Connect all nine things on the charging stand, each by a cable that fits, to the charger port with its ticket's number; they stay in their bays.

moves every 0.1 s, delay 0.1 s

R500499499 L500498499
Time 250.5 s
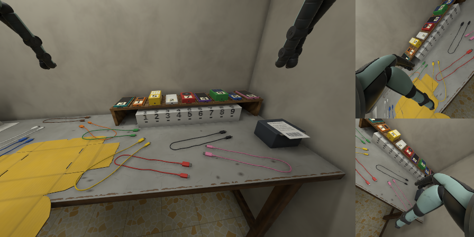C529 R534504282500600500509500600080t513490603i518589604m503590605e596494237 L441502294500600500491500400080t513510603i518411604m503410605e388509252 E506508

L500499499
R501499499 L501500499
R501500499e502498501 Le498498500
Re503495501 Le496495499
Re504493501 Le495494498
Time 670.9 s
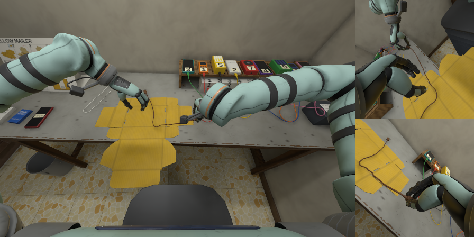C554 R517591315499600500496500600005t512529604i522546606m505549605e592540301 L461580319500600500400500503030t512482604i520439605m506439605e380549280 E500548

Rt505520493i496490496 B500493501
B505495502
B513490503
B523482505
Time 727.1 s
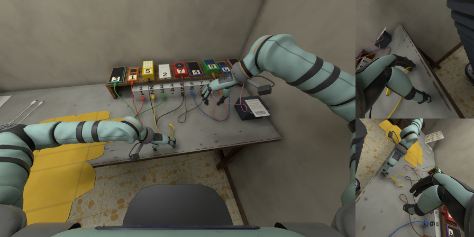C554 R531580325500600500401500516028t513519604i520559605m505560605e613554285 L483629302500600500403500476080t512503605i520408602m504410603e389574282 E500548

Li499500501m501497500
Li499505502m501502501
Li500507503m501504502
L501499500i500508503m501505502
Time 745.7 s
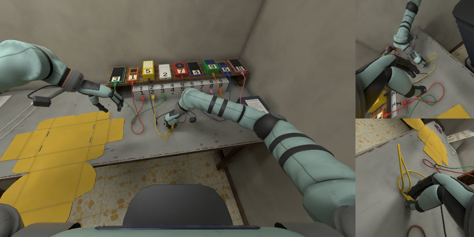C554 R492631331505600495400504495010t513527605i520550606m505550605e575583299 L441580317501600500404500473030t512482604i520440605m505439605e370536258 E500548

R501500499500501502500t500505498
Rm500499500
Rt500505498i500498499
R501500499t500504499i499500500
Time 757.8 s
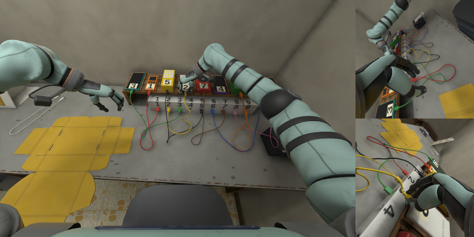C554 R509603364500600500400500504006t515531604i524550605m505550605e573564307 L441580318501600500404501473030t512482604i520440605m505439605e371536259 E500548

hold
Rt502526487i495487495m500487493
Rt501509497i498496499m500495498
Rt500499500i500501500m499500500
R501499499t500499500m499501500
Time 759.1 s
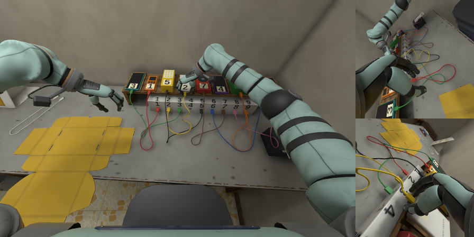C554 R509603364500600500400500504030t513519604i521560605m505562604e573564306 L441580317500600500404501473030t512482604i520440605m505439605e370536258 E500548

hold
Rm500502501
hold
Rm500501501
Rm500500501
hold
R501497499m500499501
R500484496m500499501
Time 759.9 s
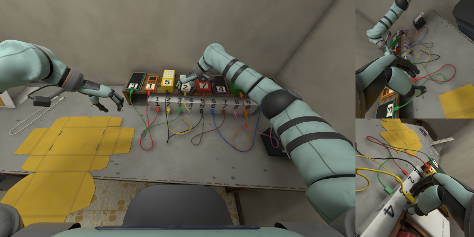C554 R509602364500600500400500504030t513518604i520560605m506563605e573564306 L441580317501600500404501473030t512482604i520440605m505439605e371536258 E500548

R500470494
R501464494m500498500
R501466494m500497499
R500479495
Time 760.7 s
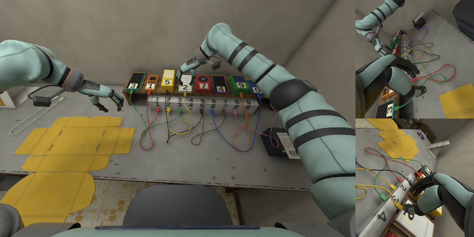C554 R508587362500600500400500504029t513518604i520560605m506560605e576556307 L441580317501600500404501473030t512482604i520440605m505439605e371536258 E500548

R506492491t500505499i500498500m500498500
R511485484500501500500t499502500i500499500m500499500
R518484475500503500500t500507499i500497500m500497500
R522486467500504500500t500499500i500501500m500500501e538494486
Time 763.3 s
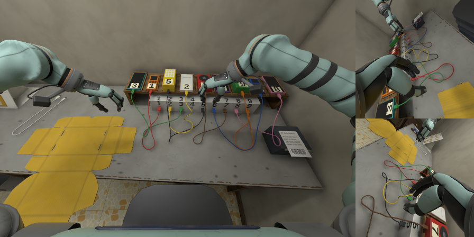C554 R528580328499600500403499525026t513520604i520559605m506559605e610551286 L440580317500600500404500473030t512482604i520440605m505439605e368536257 E500548

B481547492
B479553491
B477557491
B476560491
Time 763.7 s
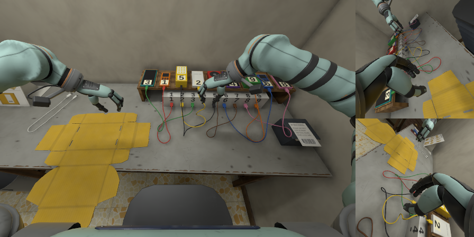C554 R528580328500600501403500525026t513520604i520559605m506559605e612551287 L441580317500600500404500473030t512482604i520440605m505439605e370536258 E500548

B475561490
B475560490
B476558491
B478555491
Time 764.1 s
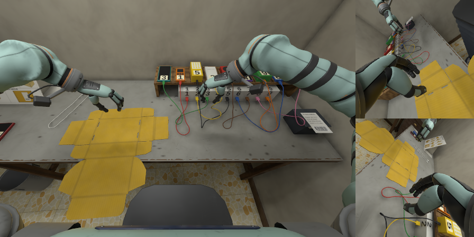C554 R528580328500600501403500525026t513520604i520559605m506559605e613551287 L441580317501600500404501473030t512482604i520440605m505439605e371536258 E500548

B480550492
B482543493
B486536494
B489528496
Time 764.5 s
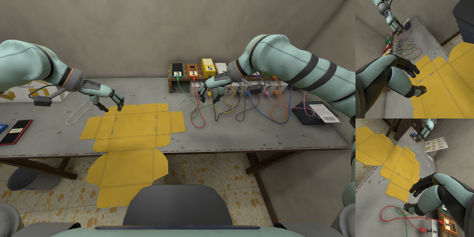C554 R529580328500600501403500525026t513520604i520559605m506559605e613551287 L441580317501600500404501473030t512482604i520440605m505439605e372536259 E500548

B492518497
B496508498
B499505499
B500511499
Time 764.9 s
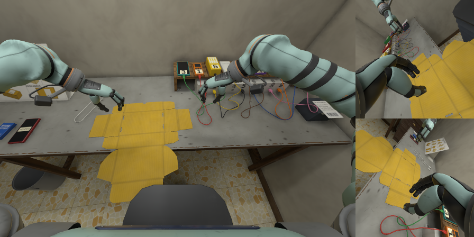C554 R529580329500600501403500525026t513520604i520559605m506559605e614551287 L442580318501600500404501473030t512482604i520440605m505439605e372536259 E500548

B499520497
R493497498500500499500 B497529495
B496538494
B496546494
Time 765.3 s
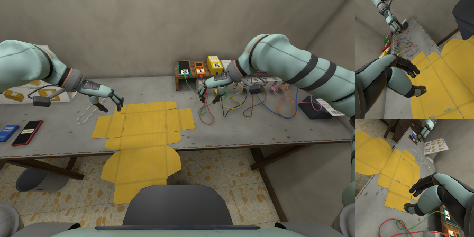C554 R527580328499600500403499525026t513520604i520559605m506559605e609551287 L440580317500600500404500473030t512482604i520440605m505439605e368536257 E500548

B495553493
B495558491
B495562490
B494565490
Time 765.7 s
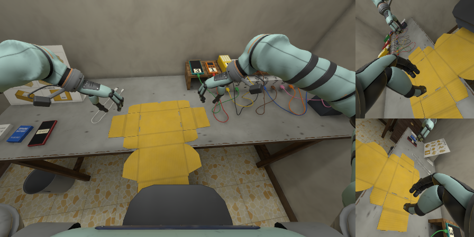C554 R528580328500600500403500525026t513520604i520559605m506559605e612551287 L441580317500600500404500473030t512482604i520440605m505439605e370536258 E500548

B494566490
B494566490
B494565491
B495562491
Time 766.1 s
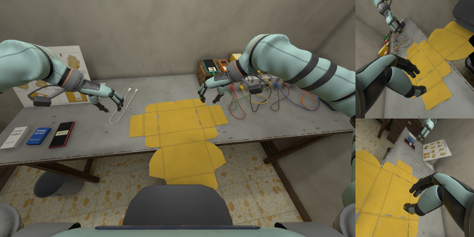C554 R528580328500600500403500525026t513520604i520559605m506559605e612551287 L441580317500600500404501473030t512482604i520440605m505439605e371536258 E500548

B495557491
B495551492
B496544494
B497536495
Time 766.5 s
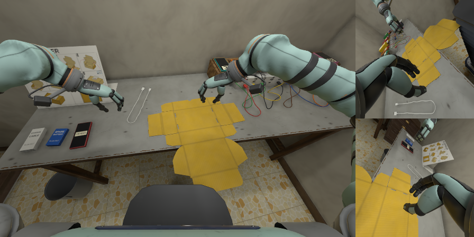C554 R529580328500600500403500525026t513520604i520559605m506559605e613551287 L441580317501600500404501473030t512482604i520440605m505439605e372536258 E500548

B497527496
B498518497
B500509499
B504505499
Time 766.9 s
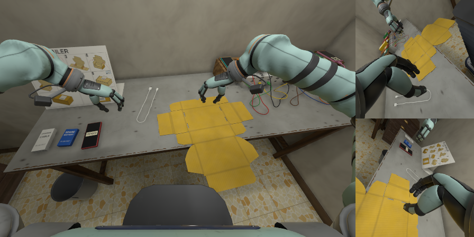C554 R529580328500600500403500525026t513520604i520559605m506559605e614551287 L442580317501600500404501473030t512482604i520440605m505439605e372536259 E500548

B513508499
B525514498
B535521497
B543526497
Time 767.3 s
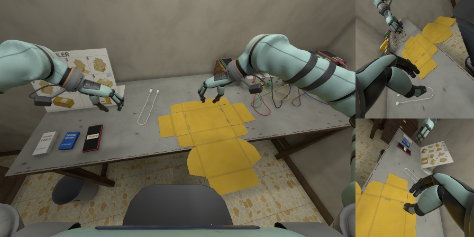C554 R528580329499600501403499525026t513520604i520559605m506559605e608551292 L440579318500600501404500473030t512482604i520440605m505439605e367537263 E500548

B549530496
B551531496
B549530496
B545527496
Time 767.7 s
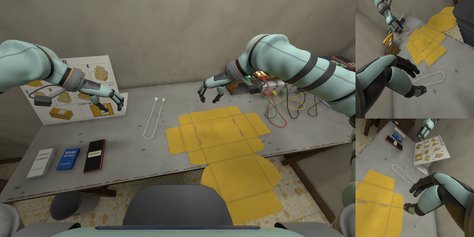C554 R528580328500600500403500525026t513520604i520559605m506559605e613551287 L441580317501600500404501473030t512482604i520440605m505439605e371536258 E500548

B539523497
B530518498
B518512498
hold
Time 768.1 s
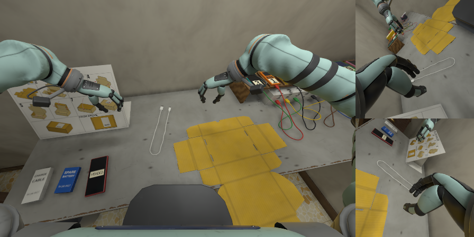C554 R529580327500600500403500525026t513520604i520559605m506559605e613550285 L441580316501600500404501473030t512482604i520440605m505439605e371536256 E500548

hold
hold
hold
hold
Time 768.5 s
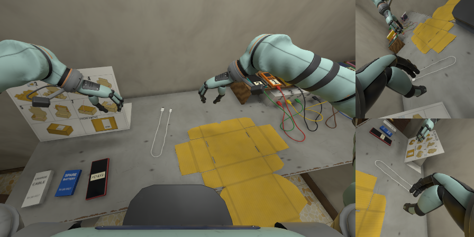C554 R528580328500600501403500525026t513520604i520559605m506559605e612551287 L441579317500600501404500473030t512482604i520440605m505439605e370536258 E500548

hold
hold
hold
hold
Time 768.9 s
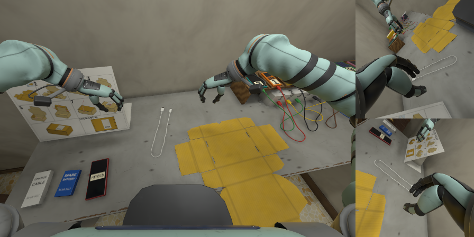C554 R528580328500600500403500525026t513520604i520559605m506559605e612551287 L441580317501600500404501473030t512482604i520440605m505439605e371536257 E500548

hold
hold
Le499514504
Re499500501 Le499529506
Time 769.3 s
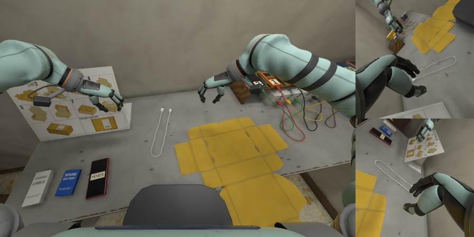C554 R528580328500600500403500525026t513520604i520559605m506559605e612551287 L441580317500600500404500473030t512482604i520440605m505439605e370536258 E500548

L500499499e500536507
Le502540508
Le506544510
Le511547513
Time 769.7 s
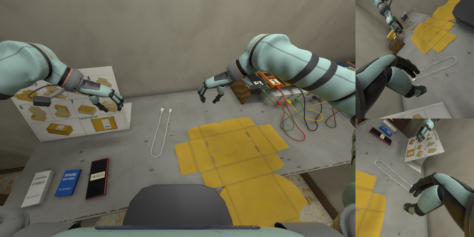C554 R528580328500600500403500525026t513520604i520559605m506559605e612551287 L441580317501600500404501473030t512482604i520440605m505439605e370550260 E500548

Le515548514
Le520547515
Le525545516
Le529541517
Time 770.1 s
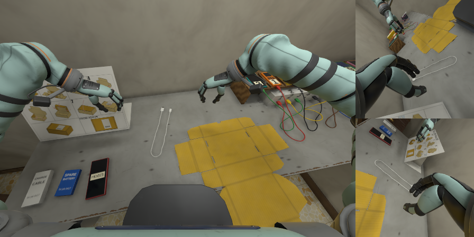C554 R528580328500600500403500525026t513520604i520559605m506559605e612551287 L441580317501600500404501473030t512482604i520440605m505439605e379577267 E500548

Le526531515
hold
hold
hold
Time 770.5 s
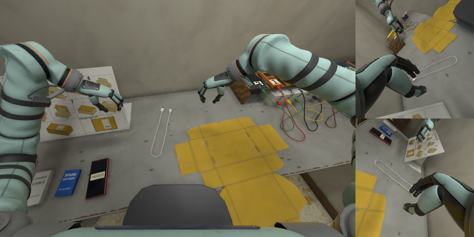C554 R528580328500600500403500525026t513520604i520559605m506559605e612551287 L441580317501600500404501473030t512482604i520440605m505439605e385584270 E500548

R492504506500499500500 L503497500500503501500e505500506
R483509514 L506496502500505501500
R475514521500499500500 L508496504500506501500
R470517526501498500500 L509495504500508500500
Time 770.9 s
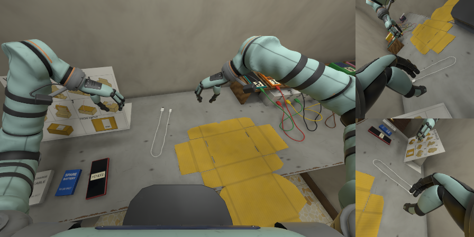C554 R523583333500600500403500524026t513520604i520559605m506559605e605554293 L443580318500600500403500478030t512482604i520440605m505439605e387584274 E500548

R468518527501497500500 L510494503500509500500
R468518526 L510494503500508500500
R468518526501498500500 L510494503501508500500
R468518526501498500500 L510494504501508500500
